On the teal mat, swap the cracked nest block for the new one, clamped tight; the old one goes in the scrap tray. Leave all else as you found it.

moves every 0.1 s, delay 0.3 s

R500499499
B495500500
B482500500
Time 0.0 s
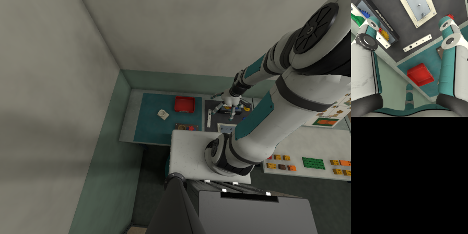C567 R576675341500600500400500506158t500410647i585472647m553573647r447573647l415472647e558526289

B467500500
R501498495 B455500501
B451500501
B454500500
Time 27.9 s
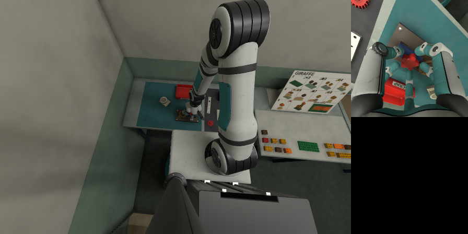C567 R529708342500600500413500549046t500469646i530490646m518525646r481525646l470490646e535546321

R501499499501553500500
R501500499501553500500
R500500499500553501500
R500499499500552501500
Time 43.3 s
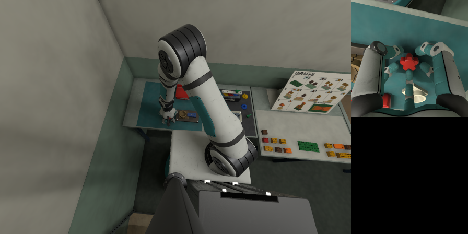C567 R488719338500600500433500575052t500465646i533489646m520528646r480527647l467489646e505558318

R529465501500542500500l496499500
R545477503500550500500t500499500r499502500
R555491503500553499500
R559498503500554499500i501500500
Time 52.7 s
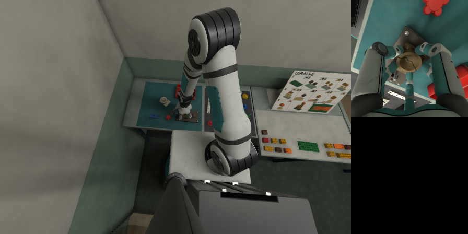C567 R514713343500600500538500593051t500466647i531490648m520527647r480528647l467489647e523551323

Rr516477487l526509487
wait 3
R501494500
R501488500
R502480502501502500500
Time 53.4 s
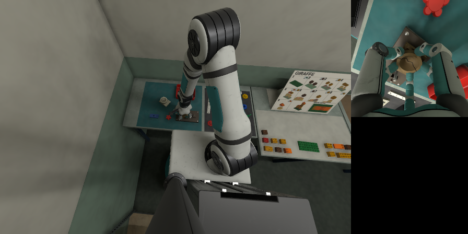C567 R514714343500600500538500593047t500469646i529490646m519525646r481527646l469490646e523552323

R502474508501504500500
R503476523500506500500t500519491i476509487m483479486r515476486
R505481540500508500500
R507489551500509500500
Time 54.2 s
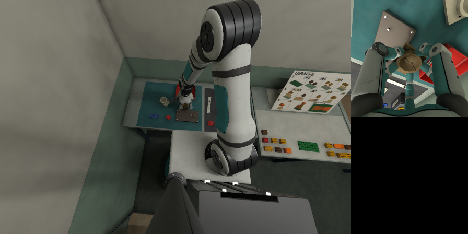C567 R516701359500600500549500587047t500469646i529491646m518526646r481527646l469490646e530546320

R506501541501507500500i476508487r515476486l526510486
R504505527501505500500
R502509513501503500500
R501506505501502500500
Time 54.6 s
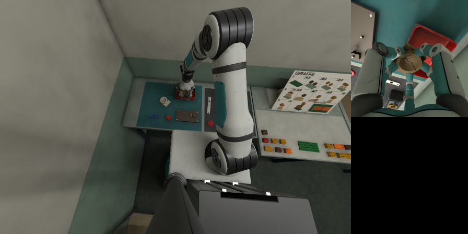C568 R518702383500600499560501580047t500469646i529491646m518526646r481527646l469490646e533554328

hold
R501498499
Rr515475486l526511486
R501500499
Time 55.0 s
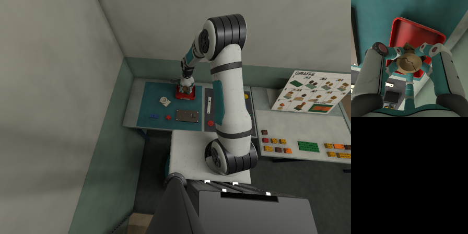C568 R518705391500600499565500576047t500469646i529491646m518526646r481527646l469490646e533560332

R501508499
R501517499
R501522499
R501522499
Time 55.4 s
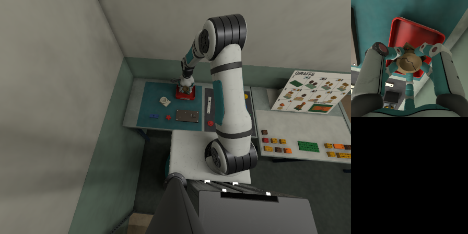C568 R518705391500600500565500576047t500469646i529491646m518526646r481527646l469490646e533560333

R501517498
R501510499m482479486r514476486
R501504499
hold
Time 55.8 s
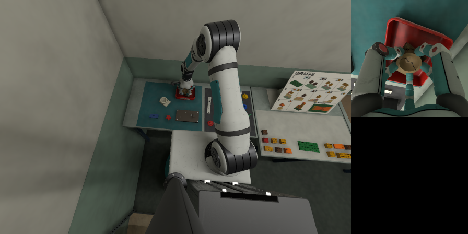C568 R519714391500600500565500576047t500469646i529491646m518526646r481527646l469490646e532566336

hold
Rt500510496i487504494m491489494r508487494l513506494
R501499499t500499500i499500500m500499500r500499500l501500500
Ri501500500m501500500r500501500l499500500
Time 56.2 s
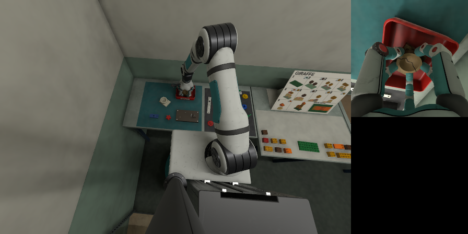C568 R519717391500600500565500576047t500469646i529491646m518526646r480527646l469490646e532568338

Rm500501500
Rt500500499r500500499
Rt500499500i501500500m500501500l499500500
Rt500497500i503499500m501502500r498502500l498499500
Rt500497500m502502499l497499499
Rt500498500l498499500
R500497499t500499500i502499500m501501500r500500501l499500500
R500488499r500499500l501500500
R499478498500501500500r501499500l501500500
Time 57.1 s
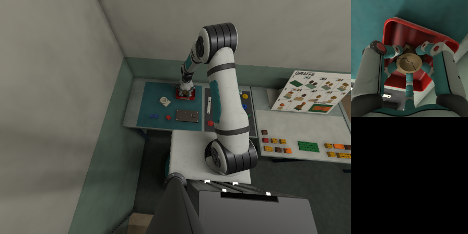C568 R519717391500600500565500576056t500465646i533490647m520529646r478530646l465489646e532568338

R488471494500503500500t500499500
R474471488500506500500
R459481483500508500500
R449493478500509500500
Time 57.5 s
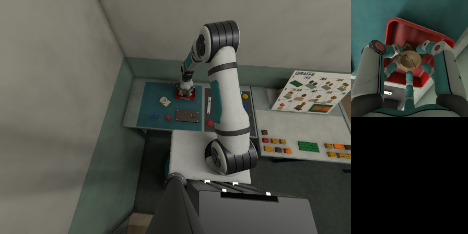C568 R518712391500600500565500576057t500464646i535489647m521530646r478530646l465488646e532565335

R445499477500509500500
R446499477500508500500
R452501479500507501500
R460503482500507501500
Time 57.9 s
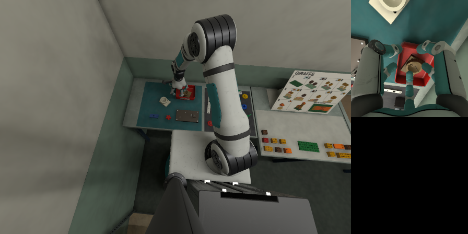C567 R502704384501600500573499568058t500463646i535489647m521530646r478530646l465488646e524559329

R474508488500505501500
R487511493500503501500
R496508497
hold
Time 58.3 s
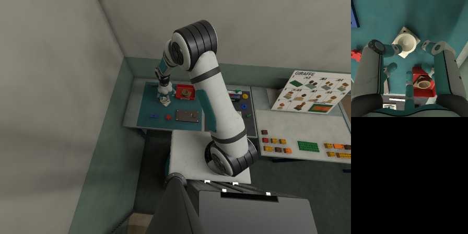C567 R481705375501600500581499559058t500463646i535489647m521530646r478530646l465488646e512560324

hold
hold
R502506499t500496500i504499500m503503500r497503500l496499500
R502513500t500493500i507498500m504506500r496506500l493498500
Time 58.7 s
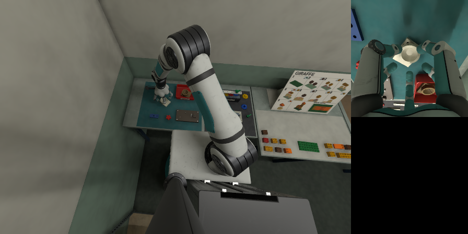C568 R477709373500600500582500557058t500463646i535489647m521530646r478530646l465488646e510562324

R502516500m504505500r496505500
R501515499
R501511499
R501507499
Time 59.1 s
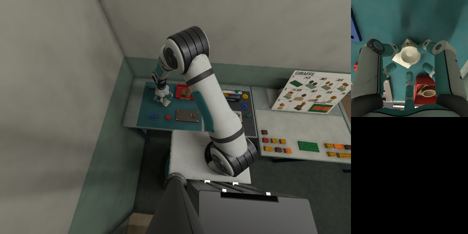C567 R477712374500600500582500557064t500460646i538488647m523532646r476532646l462488646e509565326

R501503499
hold
hold
hold
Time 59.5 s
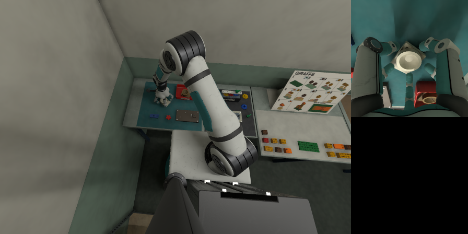C568 R477717374500600500582500557071t500456646i541487647m526535646r474535646l458486646e508568327

Rt500503500i496501500m498497500r502497500l502501500
R501499499t500506500i493502500m496495500r504495500l506502500
Rt500509500i490503500m494492500r506492500l509503500
Rt500511500i489503500m494491500r507491500l510503500
Rt500511500i489504500m493490500r507490500l511503500
Rt500501500i495502500m497496500r503496500l509503500
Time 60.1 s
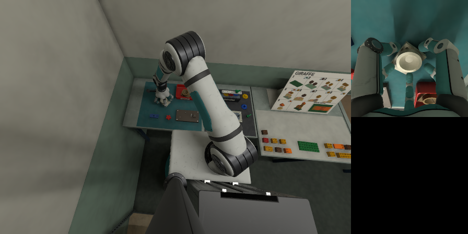C567 R477718374500600500582500557066t500459646i539488647m524533646r476533646l460487646e508569328

Rt500503498i494502497m497496498r503495497l504501498
Rt500511495i484505492m491487493r510486492l514505493
Rt500519492i474508486m485480487r515479487l523508488
Rt500520491i473509485m484478486r516477486l526509487
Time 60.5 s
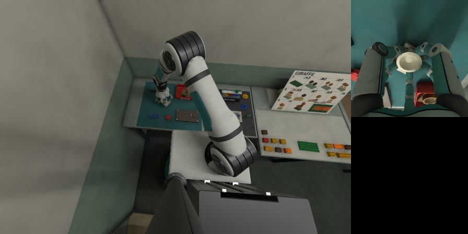C567 R477717374500600500582500557050t500467647i531490648m519527648r480527648l468490647e508569328

Ri474508486m485479487
hold
hold
hold
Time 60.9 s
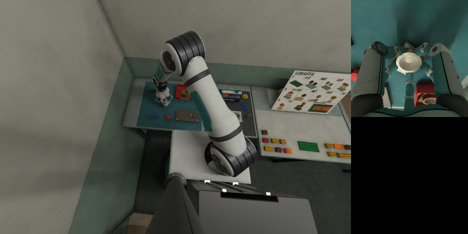C568 R477718374500600500582500557047t500468646i529491646m518525646r481526646l468490646e508569328

R501494499
R501485499500499500500
R504474496500496500500
R511463491500491500500
R522465482500487500500
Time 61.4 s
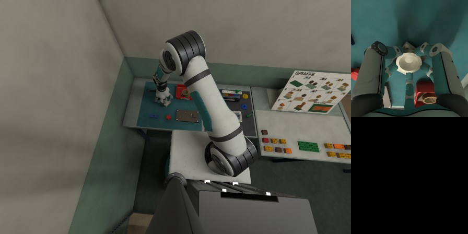C568 R477716374500600500582500557047t500468646i529491646m518525646r481526646l468490646e508568327

R533477471500485500500
R540489465500484500500
R543495463499484500500
R543498463499484499500
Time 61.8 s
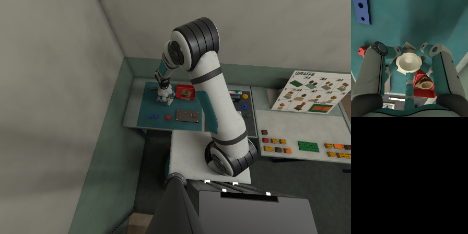C567 R484703368500600501572500569047t500468646i529491646m518525646r481526646l468490646e513556322

R543499463500485499500i474506487m485480488l526508487
R539504467500486500500
R531513473500487500500
R520518483500490499500
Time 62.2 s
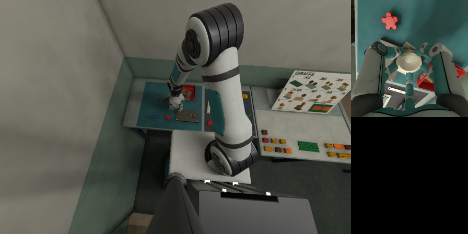C567 R502701353500600500554500584047t500468646i529491646m518525646r481526646l468490646e521546316

R509518492499495499500
R503512498500498500500
R501505499
R501500498500500500500
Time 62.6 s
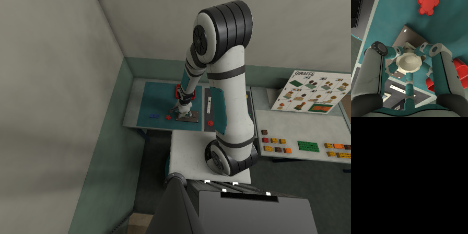C567 R514708343500600500538500592047t500468646i529490646m518525646r481526646l468490646e525547319

hold
hold
R500501500500499500500
R500503499500498500500
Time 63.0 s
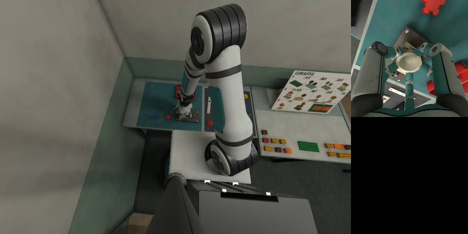C567 R514710343500600500538500593047t500468646i529490646m518525646r481526646l468490646e525548320

R500503499
R501502499
R501503499
R501503499
R501502499
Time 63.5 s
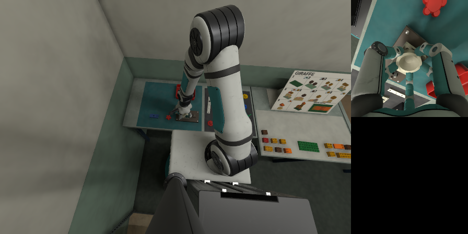C567 R514711343500600500536500593047t500468646i529490646m518525646r481526646l468490646e524550321

hold
hold
hold
R500501499i475506487m484481488r515476486l526509486
